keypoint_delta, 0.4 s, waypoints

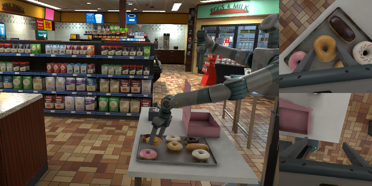R 495 215 1896, 0 100 0, 6 0 100, 128. L 103 577 1253, -24 95 20, 64 0 77, 78. Base. Camera 630, 0 23 97, 100 -2 0

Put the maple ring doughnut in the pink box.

R500500500501500500501499500 L557442518498500496503500504 B500500500
